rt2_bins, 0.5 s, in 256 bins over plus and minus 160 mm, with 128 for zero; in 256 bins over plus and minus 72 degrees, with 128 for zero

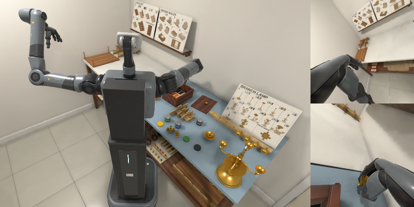R 701 -443 39, 0 0 -100, 99 15 0, 11, tips 17 34 122, 25 60 123, 6 62 124, -14 42 56. L 400 549 496, 0 0 -100, -98 20 0, 96, tips 17 13 122, 29 -106 123, 6 -107 125, -18 -107 121. Base. Camera -774 -118 966, 77 -3 -63, 0 -100 5

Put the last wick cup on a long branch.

0 95 124 188 128 128 139 255 128 128 128 128 128 128 128 128 128 128 128 128 128 128 128 128 128 128 0 128 128 128 128 128 128 128 128 128 128 128 128 128 128 128
